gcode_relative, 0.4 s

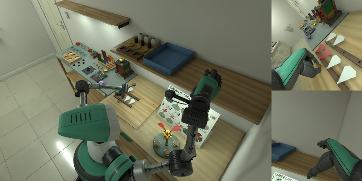R 465 -303 676, 63 44 -64, 73 -4 68, 96, tips 15 -12 123, 21 106 124, 4 106 125, -13 107 122, -28 104 102. L 467 372 97, -3 5 -100, -12 -99 -4, 2, tips 15 -34 124, 16 -59 126, 7 -44 74, -10 -40 66, -22 -39 60. Base. Camera -23 -514 1133, 43 58 -70, 75 -66 -9

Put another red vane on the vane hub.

T2 G91 G1 X1.6 Y48.5 Z-20.6 A0.2 B-1.7 C11.2 S2.5
